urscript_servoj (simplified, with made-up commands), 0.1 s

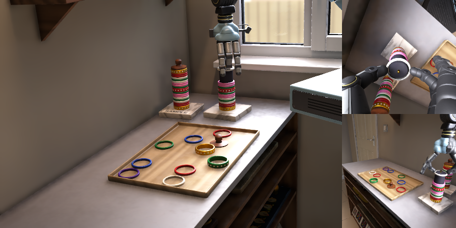R joints -12 31 -16 106 12 44 -156, 697 -4 210, 0 0 -100, -82 57 0, 53, tips 0 -39 162, 30 95 176, 0 37 165, -30 95 176. Torso joints 523. Camera -700 1263 671, 78 -54 -33, -59 -80 -8
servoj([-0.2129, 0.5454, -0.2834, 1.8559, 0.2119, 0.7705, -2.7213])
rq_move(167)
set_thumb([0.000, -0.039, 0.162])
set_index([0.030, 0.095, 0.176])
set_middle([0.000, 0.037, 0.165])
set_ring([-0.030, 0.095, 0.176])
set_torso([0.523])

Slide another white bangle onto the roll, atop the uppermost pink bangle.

servoj([-0.2026, 0.5689, -0.2704, 1.8662, 0.2179, 0.7348, -2.7266])
rq_move(191)
set_thumb([0.000, -0.030, 0.159])
set_middle([0.000, 0.023, 0.160])
